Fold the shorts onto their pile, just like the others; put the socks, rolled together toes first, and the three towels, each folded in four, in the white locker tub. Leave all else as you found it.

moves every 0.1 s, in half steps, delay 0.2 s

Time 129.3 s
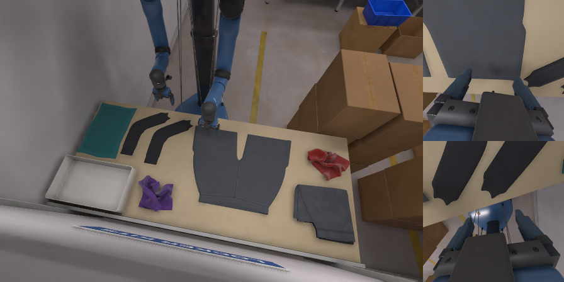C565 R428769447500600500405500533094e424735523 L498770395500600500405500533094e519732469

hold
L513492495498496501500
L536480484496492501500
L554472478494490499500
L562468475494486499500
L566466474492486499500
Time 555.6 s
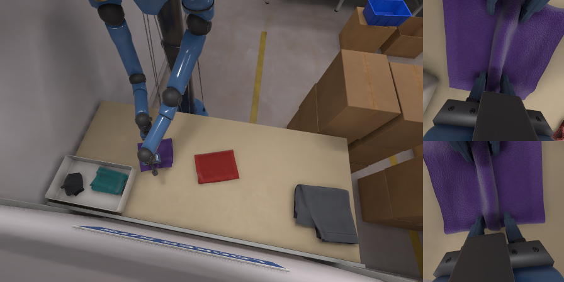C565 R410795384503598483402500479043e388743471 L416794353497599516598500521035e453706408

hold
hold
R498506501502500499493 L501506502501500502493
hold
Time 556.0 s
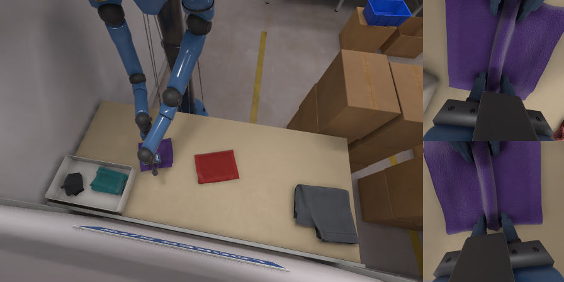C565 R410795384504598482402500479035e388743471 L416794353497599516598500521035e453706408

R500506500501500502497
L501506502502500499496
hold
R500508500
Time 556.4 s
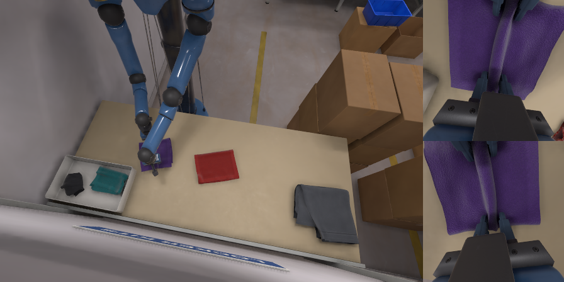C565 R410795384503598483402499479026e388743471 L417794353496599517598500521027e453705408

R500506500502500499493 L501504502500500500493
L501506502
R498506501500500500497 L501506502500500500497
L501506502
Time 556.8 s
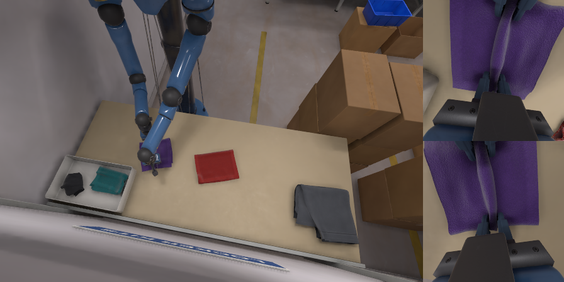C565 R410795384504599483402500479021e388743471 L416794353496599517598500521022e453706408

R500506500500500500493 L501506502502500499493
L501506502
R498508501502500499494 L502508503500500500493
R498506501
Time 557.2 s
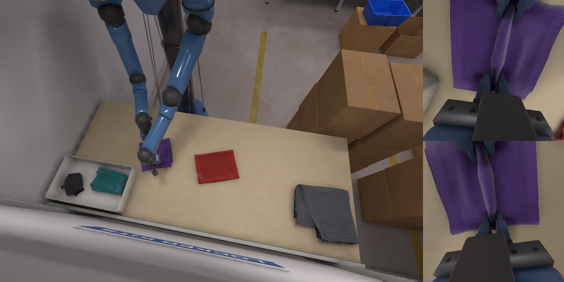C565 R410794384504598483402500479016e388743471 L416794352496599517598500521019e452705408

R498506501501500502495 L502506503502500499493
hold
R498506501500500500495
hold
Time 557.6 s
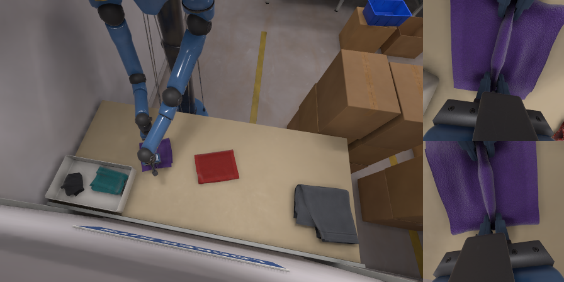C565 R410794384503598483402500479013e388743471 L416794352496599517598500521017e453706408

hold
R497486502501500502500 L504488505501500502500
R497466502502500503500 L507468505501500504500
R497456502501496504500 L508456504499496506492
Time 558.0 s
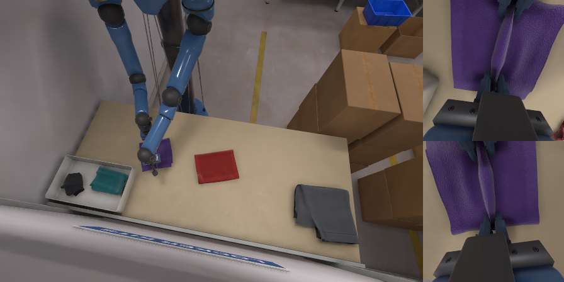C565 R410794384504598483402500479012e388743471 L416794353496599517598500521017e452705408

R497450502498492507500 L507448505499492506500
R494448502499490508500 L507446505499488506500
R492446499499486508500 L505446503498486507496
R486446495497484510500 L505446503497484510500
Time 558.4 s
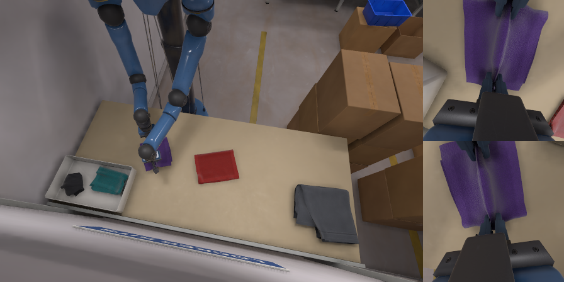C565 R409784384500598482403496475011e389743470 L418784353491598516597505525011e458717415

R482444494497480512500 L505444503497480512496
R481442492495476514500 L504442502495476514500
R478442492493474513500 L502442503494474512500
R475444491493474513492 L501446504493474513500
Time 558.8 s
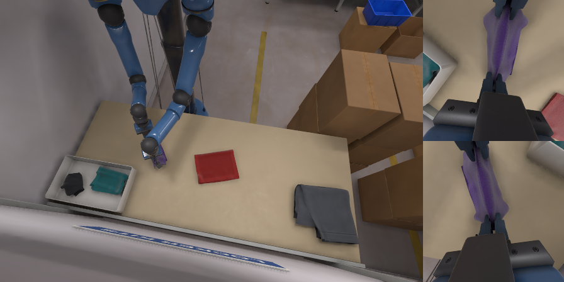C565 R406772383495598480408488462011e389742468 L419772354482598511592513538010e462723419

R473448488493472513500 L499450506493472513500
R470454485493472513500 L497454502493472513500
R470456481491472512500 L493456498491472512500
R466458473491472512500 L489456493493470511500
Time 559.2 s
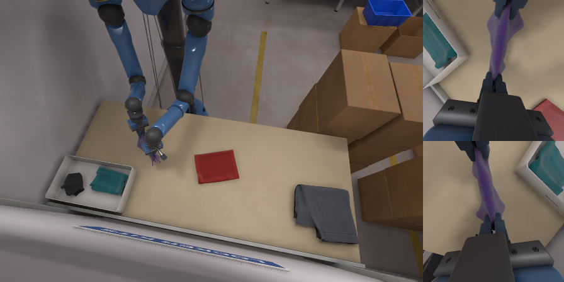C565 R400759381491596473420476445011e389741465 L419760355471596501580524555010e466728424

R463458466490470510496 L486458488493470511500
R458460459489468509500 L482460484490470510500
R457462455489470509500 L480462480489470509500
R457466452489472509500 L477466477489470509500
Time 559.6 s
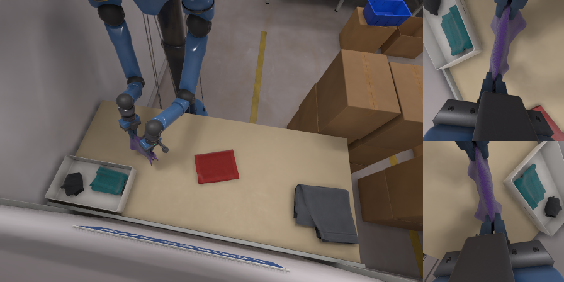C565 R393750374491593464436467430010e388740462 L417750353464593487563534570010e467730427

R458474449489472509500 L475472474488472507500
R461482450488474507500 L473482473489476506500
R462488451489478506500 L472490471489478506500
R463494453489480506500 L472496471489480506500
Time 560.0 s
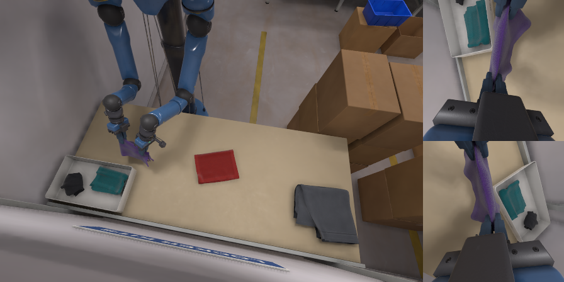C565 R383744363494589455455457422010e384737455 L411743348464589472545543578010e464729427

R464498454489482506500 L474498470491482505500
R465500452491484505500 L473500468490484503500
R466500450490486503500 L473498465490484503500
R466500450490486503500 L473500465492486503500
